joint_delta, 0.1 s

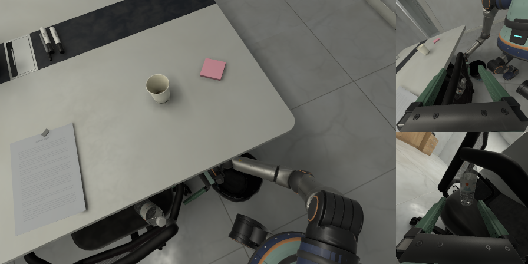R joints -3 27 -3 84 -60 55 -138, 462 -184 516, 57 82 -5, 67 -43 60, 80. L joints 69 36 -39 85 -54 90 -75, 440 80 849, -25 -88 -41, -85 40 -35, 80. Torso joints 36. Camera 314 -103 1470, 17 -34 -93, -94 -35 -4

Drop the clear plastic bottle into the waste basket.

R589440492373515551397500 L499500500500500500500500
